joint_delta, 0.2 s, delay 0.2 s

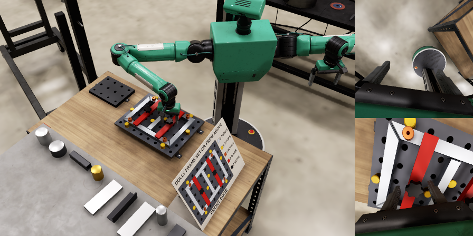R joints 25 93 -29 135 -92 85 -125, 364 -409 97, 0 0 -100, -20 -98 0, 64. L joints 126 72 -91 126 -60 109 -121, 382 333 331, 0 0 -100, 0 -100 0, 110. Torso joints 614. Base. Camera 1555 -395 1411, -68 2 -74, 5 100 -3

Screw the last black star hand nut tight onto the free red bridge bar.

R498500501499500500594436 L500500500500500500499500 B500500500
